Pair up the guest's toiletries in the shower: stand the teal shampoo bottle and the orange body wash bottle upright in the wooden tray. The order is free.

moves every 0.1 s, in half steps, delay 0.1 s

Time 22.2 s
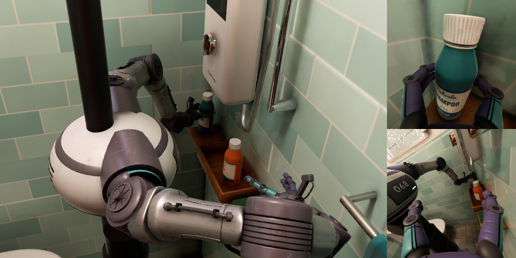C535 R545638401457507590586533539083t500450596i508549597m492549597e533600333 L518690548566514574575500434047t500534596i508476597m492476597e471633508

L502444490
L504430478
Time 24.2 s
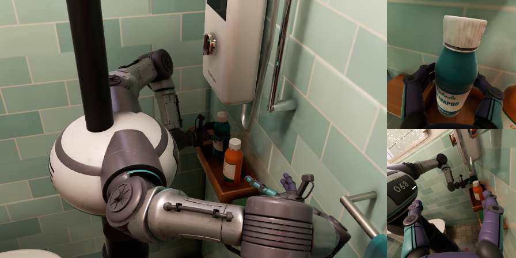C535 R545638401457507590586533539083t500450596i508549597m492549597e533600333 L529682501584514553553500415047t500534596i508476597m492476597e478629507

L500538498
L500524500
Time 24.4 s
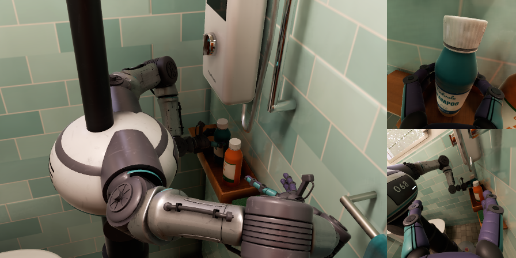C535 R545638401457507590586533539083t500450596i508549597m492549597e533600333 L530687500584514552553500415047t500534596i508476597m492476597e482633505

L500512500
hold
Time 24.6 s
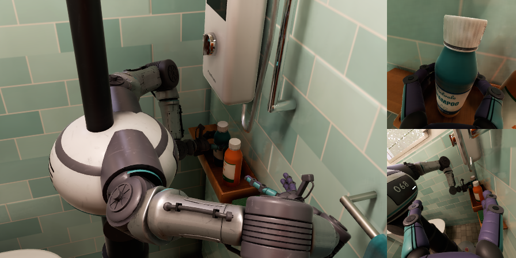C535 R545638401457507590586533539083t500450596i508549597m492549597e533600333 L530688500584513552553500415047t500534596i508476597m492476597e483635504

L498504500
hold
Lt500485499i500512498m500512498
Lt500495500i500504500m500504500
Lt500501500i500499500m500499500
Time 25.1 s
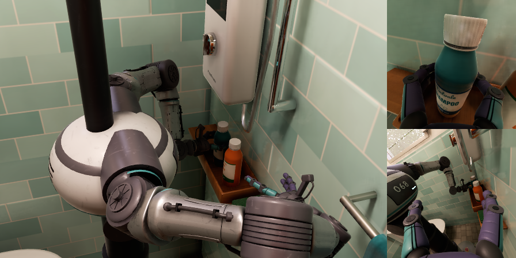C535 R545638401457507590586533539083t500450596i508549597m492549597e533600333 L530688500584513552553500415047t500534596i508476597m492475597e483635504

L498502500
hold
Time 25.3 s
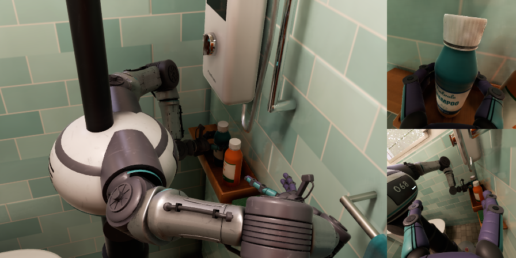C535 R545638401457507590586533539083t500450596i508549597m492549597e533600333 L530688500584513552553500415050t500535596i508474597m492474597e483635504

Lt500501500i500499500m500499500
Lt500503500i500498500m500498500
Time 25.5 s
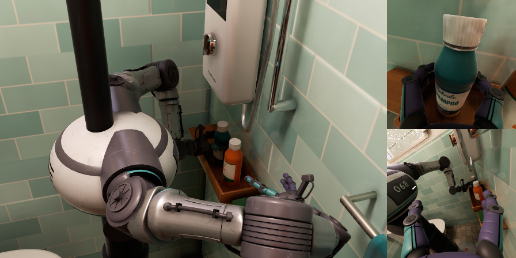C535 R545638401457507590586533539083t500450596i508549597m492549597e533600333 L530688500584514552553500415051t500536596i508474597m492473597e483635504

Lt500506500i500491500m500491500
L498502500t500508500i500488500m500488500
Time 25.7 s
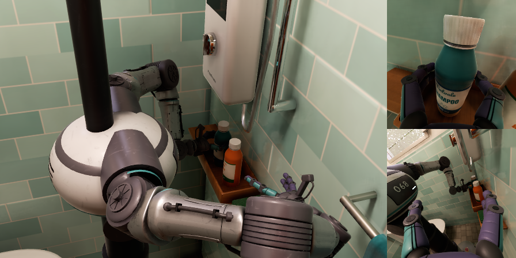C535 R545638401457507590586533539083t500450596i508549597m492549597e533600333 L530688500584514552553500415054t500537596i508472597m492472597e483635504

L485500491t500505500i500489500m500489500
L469498482t500501500
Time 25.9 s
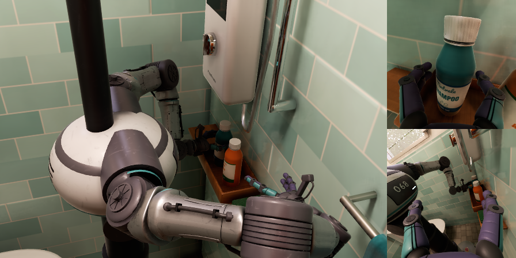C535 R545638401457507590586533539083t500450596i508549597m492549597e533600333 L529688500584514552553500415067t500542596i508465597m492464597e483635504

L443494467
L424492453t500497501i500499500m500500499e468520508
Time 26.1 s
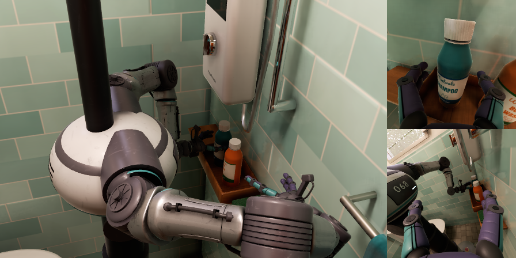C535 R545638401457507590586533539083t500450596i508549597m492549597e533600333 L525688497584514552553500415071t500543596i508461597m492461597e482635504

L415490447t500502500i500496500m500497500e451532509
L417488447t500506500i500493500m500493500e448536506
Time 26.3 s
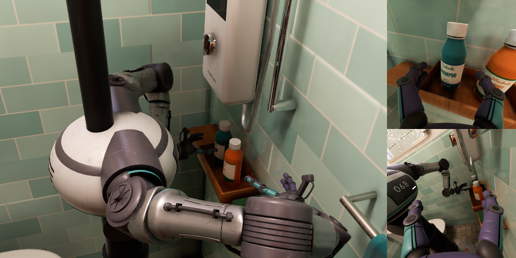C535 R545638401457507590586533539083t500450596i508549597m492549597e533600333 L516686492584514552553500415070t500541596i508460597m492461597e479638505

L435490459t500508500i500491500m500490500e457530502
L458496476t500506500e469520500
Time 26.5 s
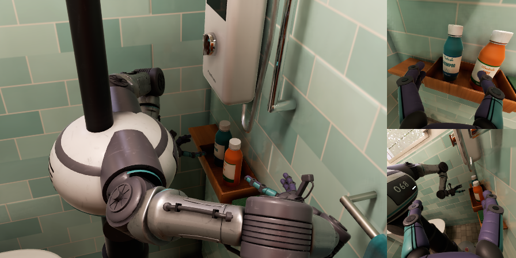C535 R545638401457507590586533539083t500450596i508549597m492549597e533600333 L507685486584514552553500415079t500545596i508456597m492456597e473642506

L480500488e484510501
hold
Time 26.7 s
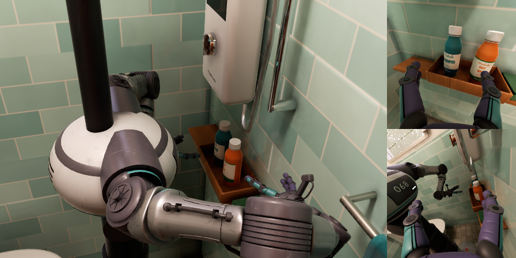C535 R545638401457507590586533539083t500450596i508549597m492549597e533600333 L503684484584514552553500415083t500550596i508451597m492451597e470644506

hold
hold
hold
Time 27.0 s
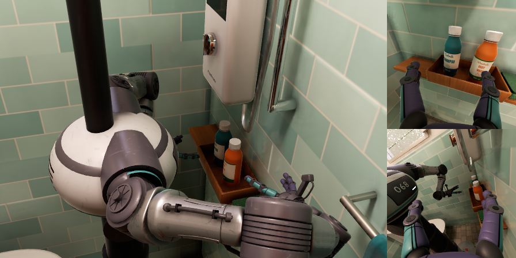C535 R545638401457507590586533539083t500450596i508549597m492549597e532600333 L503684484584514552553500415083t500550596i508451597m492450597e469645506

hold
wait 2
L500502500
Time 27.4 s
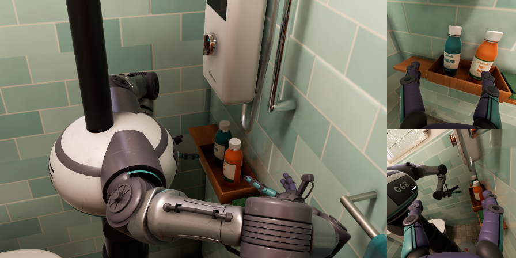C535 R545638401457507590586533539083t500450596i508549597m492549597e532600333 L503684484584514552553500415083t500550596i508451597m492450597e469645506

hold
hold
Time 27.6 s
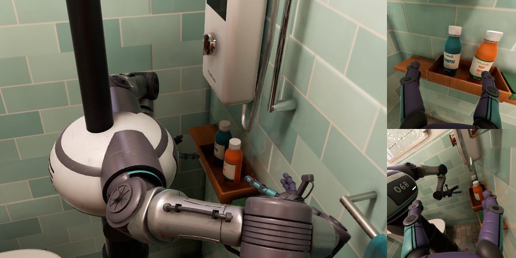C535 R545638401457507590586533539083t500450596i508549597m492549597e532600333 L503684484584514552553500415083t500550596i508451597m492450597e469645506

hold
hold
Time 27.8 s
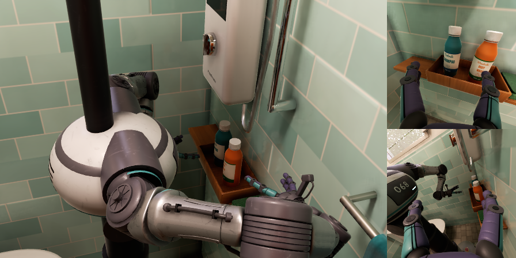C535 R545638401457507590586533539083t500450596i508549597m492549597e532600333 L503684484584514552553500415083t500550596i508451597m492450597e469645506

hold
hold
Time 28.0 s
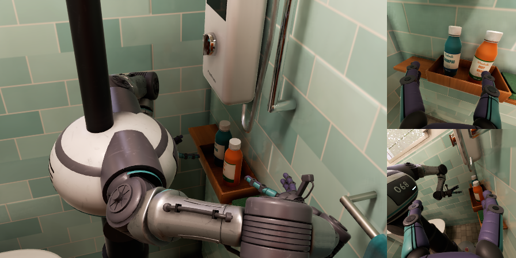C535 R545638401457507590586533539083t500450596i508549597m492549597e532600333 L503684484584514552553500415083t500550596i508451597m492450597e469645506

hold
hold
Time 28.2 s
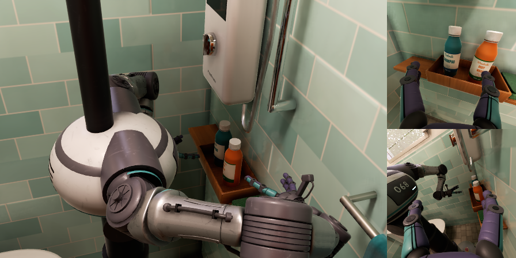C535 R545638401457507590586533539083t500450596i508549597m492549597e532600333 L503684484584514552553500415083t500550596i508451597m492450597e469645506

done
